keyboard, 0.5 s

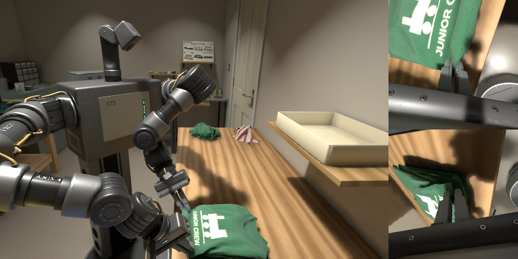R -5 502 436, 56 78 28, -80 60 -7, 6. L -19 501 591, 47 83 -29, -88 47 -9, 7. Base. Camera 566, 1 34 94, 100 -2 0

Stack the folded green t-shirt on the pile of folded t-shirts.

R> a1 j2 z32 L> a1 j2 z32
